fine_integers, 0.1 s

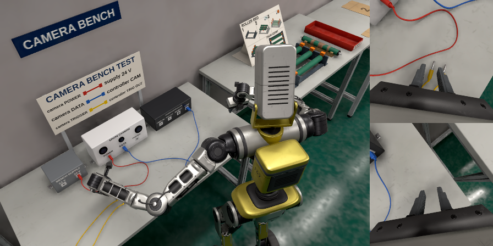R 467 -60 134, 34 0 -94, 0 -100 0, 30. L 210 640 64, 32 -28 -90, -66 -75 0, 30. Base. Camera -614 508 1281, 67 -18 -72, -29 -96 -4
46660,-6046,13398,-30908,-15,-5423,2977,20990,64004,6413,27321,-10349,6190,2978,0,0,0

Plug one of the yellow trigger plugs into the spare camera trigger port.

46655,-6022,13411,-30910,-14,-5429,2977,19418,64580,5817,26792,-11358,5938,2978,3,1,0
